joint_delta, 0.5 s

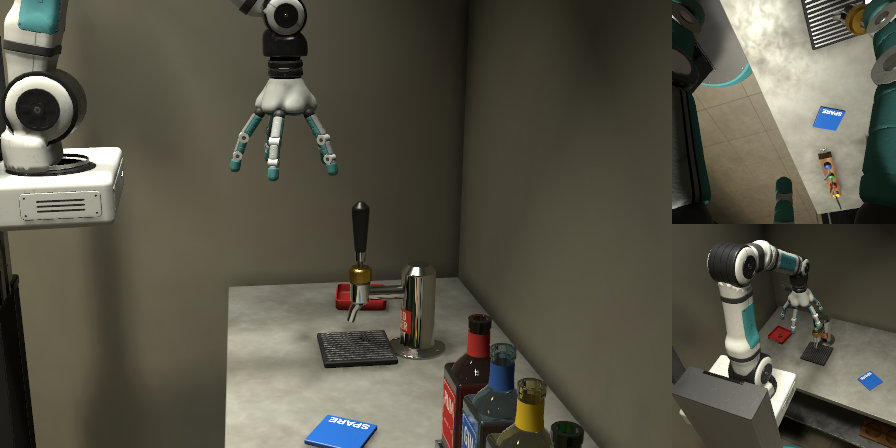R joints 4 2 125 0 53 73, 458 -24 364, 0 0 -100, 22 -97 0, 158, tips 0 -90 147, 86 -28 147, 53 73 147, -53 73 147, -86 -28 147. Torso joints 786. Camera 264 -1392 623, 19 95 -26, 98 -20 0

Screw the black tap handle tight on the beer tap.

done
